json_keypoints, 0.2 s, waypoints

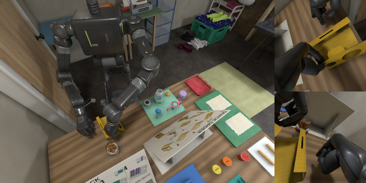R 551 -87 53, 38 29 -88, 89 14 43, 0, tips 21 44 80, 17 47 124, 6 43 75, -10 40 67, -22 38 60. L 540 70 85, -24 35 -91, -51 75 42, 0, tips 16 -39 124, 24 -49 125, 8 -51 124, -10 -43 56, -22 -42 51. Base. Camera 811 208 830, -58 0 -81, 6 100 -4
{"right": {"points": [505.8, -122.2, 158.2, 542.0, -88.2, 48.5, 559.9, -85.5, 57.1], "thumb": [20.8, 44.2, 80.1], "index": [17.4, 46.6, 124.1], "middle": [5.7, 43.1, 74.5], "ring": [-10.3, 40.1, 66.5], "little": [-22.3, 38.5, 59.8]}, "left": {"points": [568.3, 28.2, 194.0, 534.4, 77.2, 89.4, 544.6, 62.3, 81.0], "thumb": [15.8, -39.2, 123.7], "index": [24.1, -49.3, 125.2], "middle": [8.4, -50.6, 123.9], "ring": [-9.9, -43.1, 55.9], "little": [-22.0, -42.4, 50.9]}, "base": [0.0, 0.0, 0.000]}

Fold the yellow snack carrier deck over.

{"right": {"points": [505.6, -121.4, 158.2, 541.8, -87.6, 48.5, 559.7, -84.9, 57.1], "thumb": [21.2, 43.8, 80.4], "index": [16.9, 47.7, 124.8], "middle": [5.7, 43.6, 75.2], "ring": [-10.3, 40.3, 66.6], "little": [-22.3, 38.5, 59.7]}, "left": {"points": [551.7, 56.4, 210.3, 528.0, 90.7, 97.3, 539.0, 74.9, 92.0], "thumb": [19.6, -65.3, 111.7], "index": [19.9, -36.9, 119.6], "middle": [4.6, -38.3, 116.5], "ring": [-10.2, -42.5, 55.8], "little": [-21.7, -42.4, 50.7]}}
